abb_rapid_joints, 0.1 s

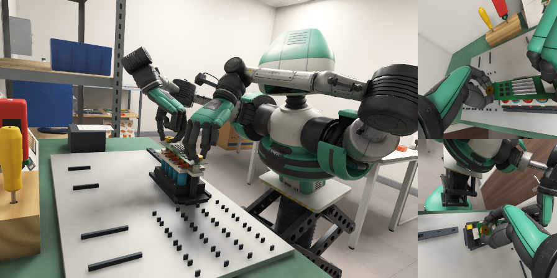R joints 118 29 -81 72 133 -107 -85, 511 -82 127, 0 -1 -100, -78 63 -1, 19, tips 14 28 125, 24 63 126, 6 62 125, -10 40 65, -21 39 59. L joints 141 36 -98 115 83 -96 98, 509 82 129, 0 0 -100, -92 -39 0, 20, tips 15 -30 125, 24 -66 126, 6 -64 126, -10 -40 66, -21 -39 59. Torso joints 122. Base. Camera 821 586 313, -54 -81 -24, -84 52 13
T_ROB_R: MoveAbsJ [118.0,28.7,-80.9,72.5,133.1,-106.8,-84.6], vmax, fine, tool0;
T_ROB_R: g_MoveTo 19.2;
T_ROB_R: Set_thumb [14.3,28.5,124.8];
T_ROB_R: Set_index [23.8,63.1,125.8];
T_ROB_R: Set_middle [6.5,62.4,125.3];
T_ROB_R: Set_ring [-9.6,40.4,65.5];
T_ROB_R: Set_little [-20.9,38.8,59.3];
T_ROB_L: MoveAbsJ [141.0,35.9,-98.1,114.8,83.1,-95.9,97.9], vmax, fine, tool0;
T_ROB_L: g_MoveTo 19.7;
T_ROB_L: Set_thumb [15.1,-30.4,124.6];
T_ROB_L: Set_index [24.0,-66.1,125.6];
T_ROB_L: Set_middle [6.2,-64.2,125.7];
T_ROB_L: Set_ring [-9.9,-40.3,66.2];
T_ROB_L: Set_little [-21.1,-39.4,59.2];
Set_torso [121.8];
Set_base [0.0,0.0,0.0];

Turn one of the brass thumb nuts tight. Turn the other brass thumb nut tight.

T_ROB_R: MoveAbsJ [119.7,35.8,-82.2,80.7,133.1,-95.1,-69.1], vmax, fine, tool0;
T_ROB_R: g_MoveTo 3.2;
T_ROB_R: Set_thumb [16.3,38.5,122.8];
T_ROB_R: Set_index [22.8,57.4,123.9];
T_ROB_R: Set_middle [6.5,60.7,124.3];
T_ROB_R: Set_ring [-9.6,40.4,62.8];
T_ROB_R: Set_little [-20.9,38.6,56.5];
T_ROB_L: MoveAbsJ [139.4,42.9,-95.5,118.6,81.8,-86.7,79.8], vmax, fine, tool0;
T_ROB_L: g_MoveTo 3.6;
T_ROB_L: Set_thumb [16.1,-37.2,122.9];
T_ROB_L: Set_index [23.0,-60.4,124.6];
T_ROB_L: Set_middle [6.2,-61.1,123.7];
T_ROB_L: Set_ring [-9.9,-40.3,63.3];
T_ROB_L: Set_little [-21.1,-39.4,56.2];
Set_torso [119.4];
